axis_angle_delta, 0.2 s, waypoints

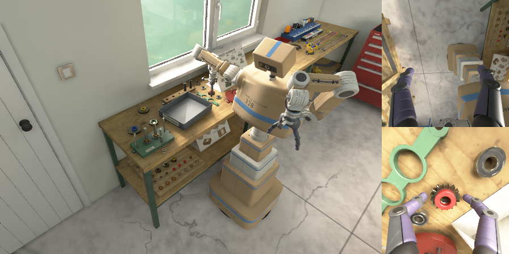R -115 -576 16, 0 0 -100, -72 -69 0, 73, tips 0 -45 146, 0 44 147. L 328 281 366, 0 0 -100, 0 -100 0, 126, tips 0 75 146, 0 -74 147. Base. Camera 1191 579 1151, -51 -55 -66, -74 68 0

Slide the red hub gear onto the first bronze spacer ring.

right position: 0.0 0.0 0.0; gripper: 6.0; thumb: 0.0 1.1 0.0; index: 0.0 -1.2 0.0
left position: 0.0 0.0 0.0
base: 0.0 0.0 0.0
